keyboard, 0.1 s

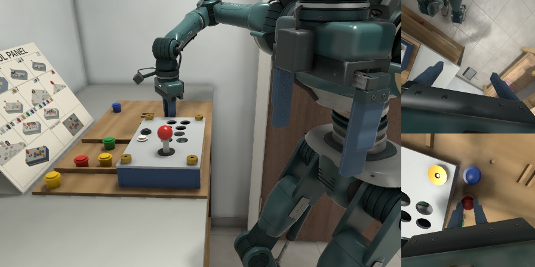R -99 353 879, 0 100 1, -47 -1 88, 24. L 119 146 303, 0 100 0, 32 0 -95, 110. Base. Camera 401, -1 42 91, 100 1 0

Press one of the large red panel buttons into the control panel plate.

R> r5 x24
